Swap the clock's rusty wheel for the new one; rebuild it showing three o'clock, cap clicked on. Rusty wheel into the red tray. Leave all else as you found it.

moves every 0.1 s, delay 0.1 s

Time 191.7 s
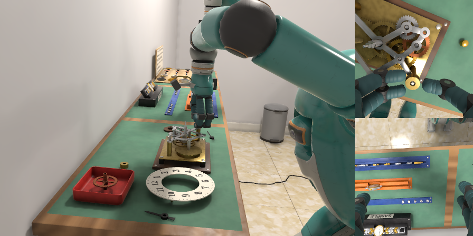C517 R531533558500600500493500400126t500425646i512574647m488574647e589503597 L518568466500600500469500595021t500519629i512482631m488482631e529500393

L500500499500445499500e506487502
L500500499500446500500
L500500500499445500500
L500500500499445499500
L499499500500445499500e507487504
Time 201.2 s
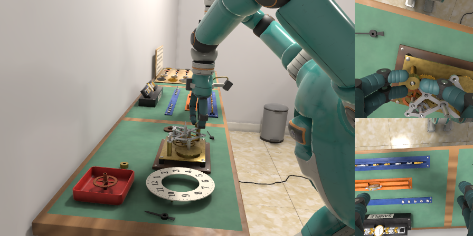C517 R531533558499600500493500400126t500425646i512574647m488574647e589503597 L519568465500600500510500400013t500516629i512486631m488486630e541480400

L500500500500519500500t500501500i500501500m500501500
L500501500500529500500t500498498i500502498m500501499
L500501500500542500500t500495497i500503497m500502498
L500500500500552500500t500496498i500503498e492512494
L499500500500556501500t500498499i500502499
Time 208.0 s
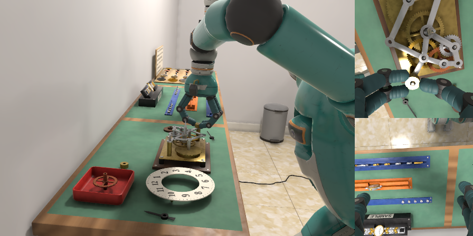C517 R531533558500600500493500400126t500425646i512574647m488574647e589503597 L518569466500600500408500539013t500516630i512486632m488486631e531496394

L500501500500527500500t500494497i500504497m500502498
L500500501500539500500t500495497e498505498
L500500501500549500500t500495498i500505498m500504499
L501500501500553501500
L501500500501553501500m500504498
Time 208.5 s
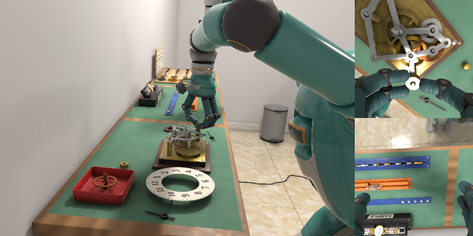C517 R531533558500600500493500400126t500425646i512574647m488574647e589503597 L519569466500600500447500585012t500515629i512486631m488487630e530499393

L501500500501554500500e496510498
L501500500500554500500
L501500500500554501500
L501500500501554501500e497509499
L501500500500554500500
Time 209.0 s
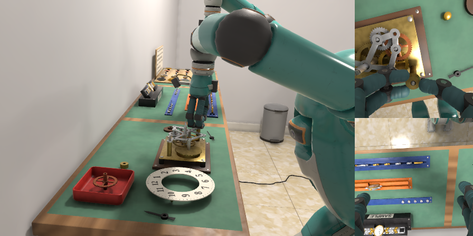C517 R531533558499600500493500400126t500425646i512574647m488574647e589503597 L519569466500600500544500590011t500515629i512486631m488487631e527505392

L501500500500554500500
L500500500501554500500i500507496e497509500
L500501500501554501500
L500501501500554501500
L500501501500554500500e498506501
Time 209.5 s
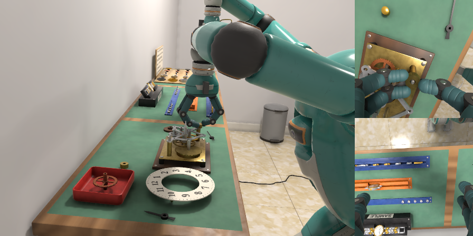C517 R531533558499600500493500400126t500425646i512574647m488574647e589503597 L519569465500600500600500509011t500514628i512484632m488489630e526510391

L500500502501554500500i500509495m500499501
L501500502501555500500
L501501502500555501500t500497499i500511494
L502501502500552501500e498506502
L502502502500541500500
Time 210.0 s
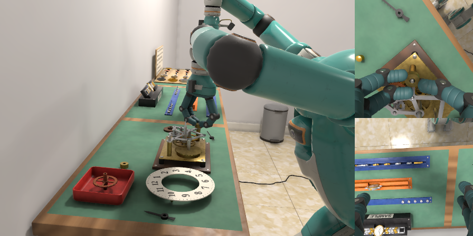C517 R531533558500600500493500400126t500425646i512574647m488574647e589503597 L518568465500600500560500420009t500514628i512484632m488492628e524515390

L503502502500527499500i500510495m500496503
L503502501500514500500
L503502501500505500500i500511493m500494503
hold
hold
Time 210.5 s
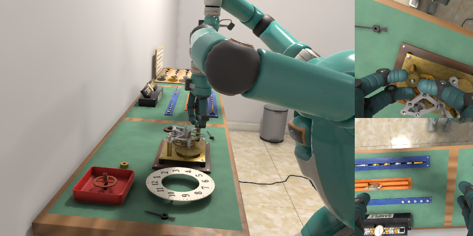C517 R531533558500600500493500400126t500425646i512574647m488574647e589503597 L518568465499600501519501402008t500514629i512484632m488494628e524517390

Lt500498500i500506497m500497502
Lt500500501i500500501m500500501
Lt500502500i500498500m500498500
Lt500503500i500497500m500497500
Lt500505500i500496500m500495501
Lt500506500i500495499m500488502
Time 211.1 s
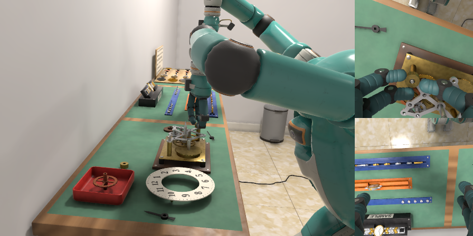C517 R531533558500600500493500400126t500425646i512574647m488574647e589503597 L518569465500600500519500402012t500516629i512482632m488493627e524517390

Lt500504500i500498499m500485503
Lm500483504
Lt500501501m500489504
Li500501500m500498502
L500496500m500503501
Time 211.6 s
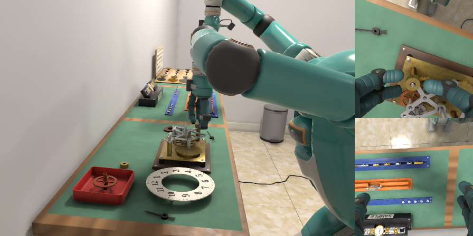C517 R531533558499600500493500400126t500425646i512574647m488574647e589503597 L519569465500600500519500402027t500521629i512479631m488476631e524517391

L500490500m500504500
L498485499500496500500
L495483496499488500500
L491484493499477500500
L486487490500467500500e505489493
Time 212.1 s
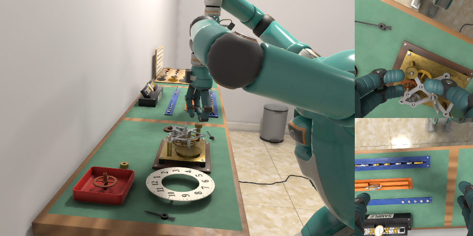C517 R531533558500600500493500400126t500425646i512574647m488574647e589503597 L517562464500600500532500405025t500522630i512480631m488480631e525514391

L483490487500460499500e506489490
L481493486500456499500e506490491
L480495487500454500500
L481496487500454500500
L482498487499454500500
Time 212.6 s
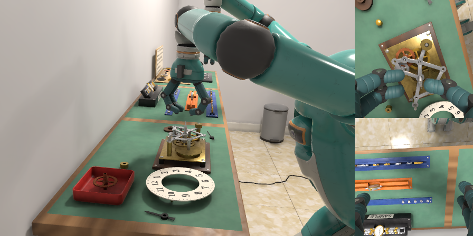C517 R531533558500600500493500400126t500425646i512574647m488574647e589503597 L508557457500600500590500457024t500522630i512480631m488480631e528509386

L481499486499454500500
L481500486500454500500e504495494
L481501486500454500500e504494495
L481501486500454500500e503496496
L481502486500454500500e502497497
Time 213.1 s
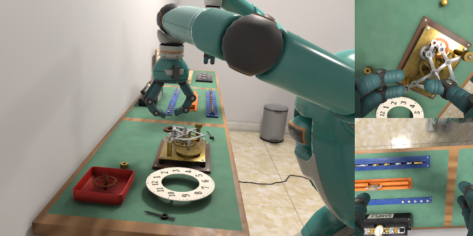C517 R531533558499600500493500400126t500425646i512574647m488574647e589503597 L497557450500600500591500542024t500522630i512480631m488480631e529507383

L481504487499454500500
L481505487499454500500
L481507487500454500500
L481507486500453500500
L482508486500454500500e500499500
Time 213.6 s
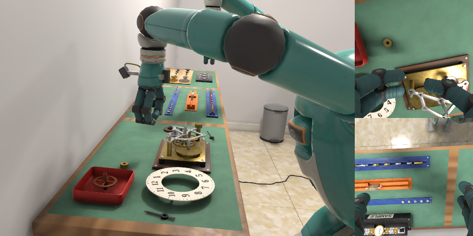C517 R531533558500600500493500400126t500425646i512574647m488574647e589503597 L487560442500600500525500597024t500522630i512480631m488480631e530507382

L482510487500454500500e500499501
L481513486500454500500
L481516486499455500500
L482520488499458500500
L486524490500465500500
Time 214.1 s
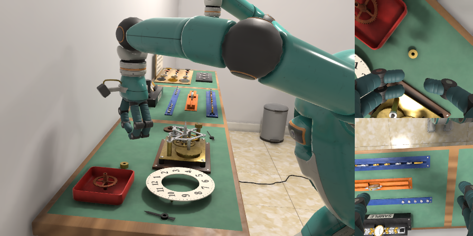C517 R531533558500600500493500400126t500425646i512574647m488574647e589503597 L476567435500600500442500582024t500522630i512480631m488480631e529508382

L490524493500475501500
L494522495500485501500
L498516498500493500500
hold
hold
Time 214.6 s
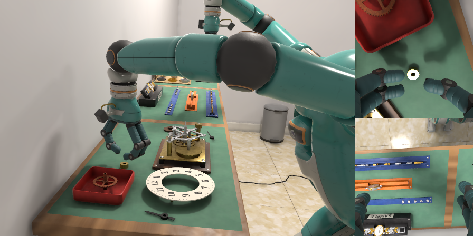C517 R531533558500600500493500400126t500425646i512574647m488574647e589503597 L472578432500600500418500557024t500522630i512480631m488480631e528513382

hold
L500500500
L500502500
L500509500
L500516501
L500517501
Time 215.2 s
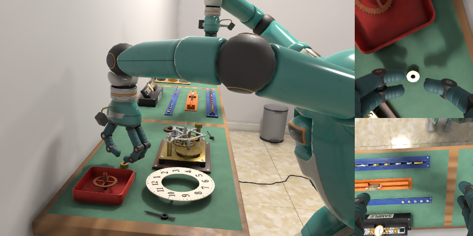C517 R531533558500600500493500400126t500425646i512574647m488574647e589503597 L472580432500600500418500558024t500522630i512480631m488480631e527514382

L500513500
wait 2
L500500500
hold
Lt500496500i500505500m500505500
hold
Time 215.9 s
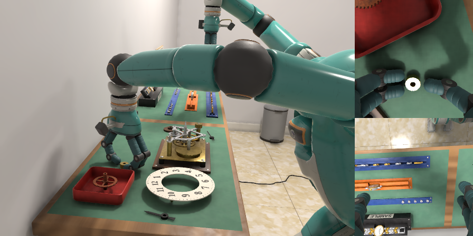C517 R531533558500600500493500400126t500425646i512574647m488574647e589503597 L472585432500600500418500558024t500522630i512480631m488480631e527517382

Lt500496500i500506500m500505500
Lt500496500i500506500m500506500
Li500506500m500505500
Lt500501499i500506499m500501499
Lt500499498i500501498m500501498
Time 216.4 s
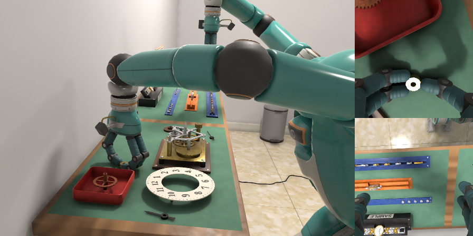C517 R531533558500600500493500400126t500425646i512574647m488574647e589503597 L472585432500600500418500558013t500517630i512487631m488487632e527517382

Lt500497498i500502498m500503498
Lt500496498e500496502
L500496500t500497499m500502499
L501491501500499500500
L502483501500495500500m500503499
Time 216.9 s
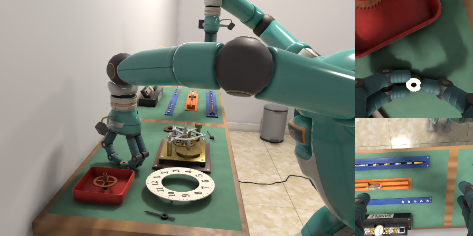C517 R531533558499600500493500400126t500425646i512574647m488574647e589503597 L472584432500600500418500558012t500517629i512488631m488487631e527515382

L504475501500490500500t500496499i500503499m500504499
L508473501500481500500
L512474503500472500500i500504498m500504498
L516476504500464499500
L518479504500459499500t500496498
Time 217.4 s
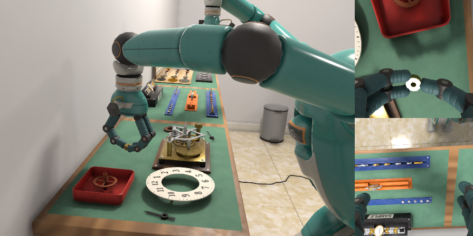C517 R531533558500600500493500400126t500425646i512574647m488574647e589503597 L476572433500600500405500532012t500516629i512488631m488487631e529509381

L519483503500457499500i500505497m500505497e510481496
L519486504500456499500t500495498e510482496
L519489504500456499500
L519491504500456499500
L519493504500457499500
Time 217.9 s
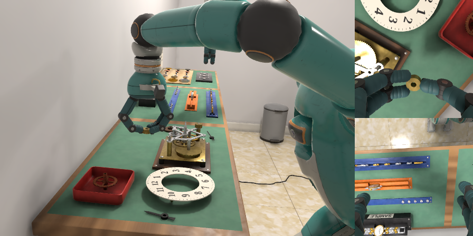C517 R531533558499600500493500400126t500425646i512574647m488574647e589503597 L486563435500600500411500454011t500516629i512488631m488488631e535500378

L518494504500457500500
L518497504500457499500e508488499
L517500504500460499500
L514504503500467499500
L510508502500476499500
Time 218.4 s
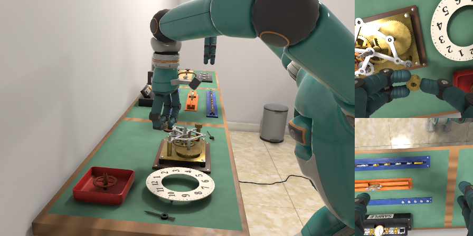C517 R531533558500600500493500400126t500425646i512574647m488574647e589503597 L497561437500600500472500404011t500516629i512488631m488488631e539494377

L506509501500487500500
L502508501500495500500
hold
hold
L500500500
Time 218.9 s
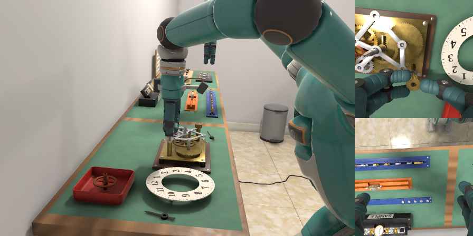C517 R531533558500600500493500400126t500425646i512574647m488574647e589503597 L500565438501600500495500400011t500516629i512488631m488488631e539494376

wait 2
L500502501
L500504502
L500508502
L500510501500501500500
L500507500500504501500
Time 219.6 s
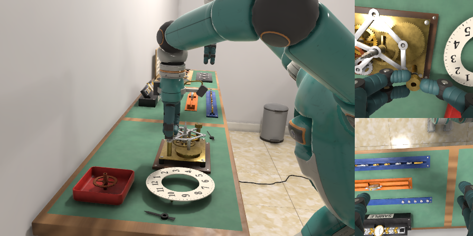C517 R531533558500600500493500400126t500425646i512574647m488574647e589503597 L500567438501600500495500400011t500516629i512488631m488488631e539494377

L500502500500509501500
L500501500500518501500
L500501500500529500500
L500501500499542500500e498504499
L500501500499552501500
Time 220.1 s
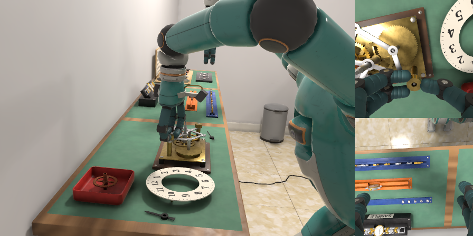C517 R531533558500600500493500400126t500425646i512574647m488574647e589503597 L499568438500600501460501408012t500517630i512488631m488488630e538497376

L500501500500556501500
L499501499500557500500
L499501500500558500500e497508498
L499501500500558501500
L499501500500558501500
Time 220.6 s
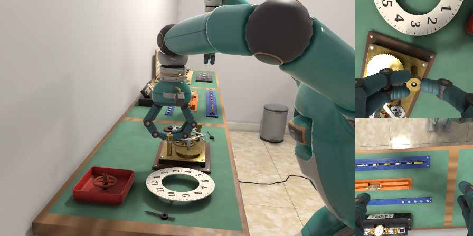C517 R531533558500600500493500400126t500425646i512574647m488574647e589503597 L499568438500600500400500491012t500517630i512488631m488488631e536501374

L499501500500558501500e498505499
L499501500500557501500
L499501500500558501500
L499501500500558500500
L499501500500558500500e498506499
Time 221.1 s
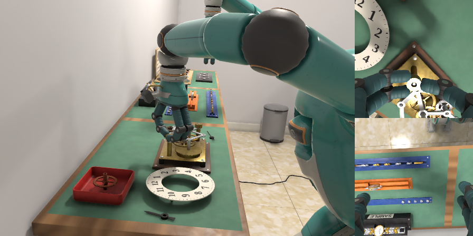C517 R531533558499600500493500400126t500425646i512574647m488574647e589503597 L499568438500600500447500585012t500517630i512488630m488488630e535505373

L499501501500557501500
L499501501500557501500
L499501501501557500500e498506499
L499501501501558500500
L499501501500558501500
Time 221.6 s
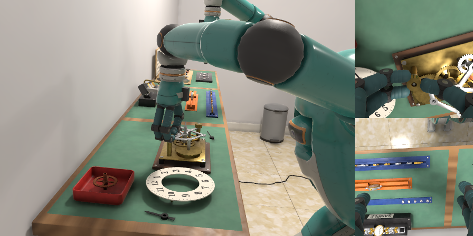C517 R531533558499600500493500400126t500425646i512574647m488574647e589503597 L499568438500600500550500587012t500517630i512488630m488488630e534508372

L500501501500558501500
L500501501501558500500e499505499
L500501501500558500500
L500501501500557500500
L500501501500557500500e498504501
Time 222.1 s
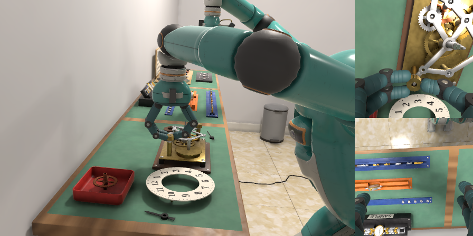C517 R531533558500600500493500400126t500425646i512574647m488574647e589503597 L499568438499600500600501495012t500517630i512488630m488488630e533512372

L500501501500557500500
L501501501500556500500
L500501500500543500500
L500501500500528500500
L500501500500514500500
